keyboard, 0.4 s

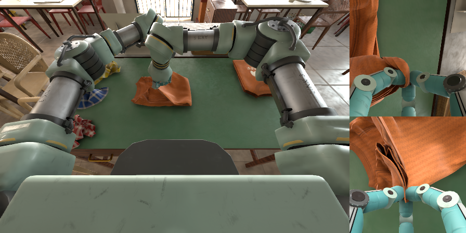R -72 394 425, -15 94 31, 48 34 -81, 2, tips 0 -13 143, 6 1 143, -7 1 142. L -86 391 648, 0 85 53, -50 -46 73, 2, tips 0 10 143, 8 -3 143, -8 -3 143. Base. Head 0 58. Camera 1371, 0 85 53, 100 0 0

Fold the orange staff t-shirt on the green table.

R> a31 f34 s1 l2 z23 L> a32 f34 k1 l2 z24
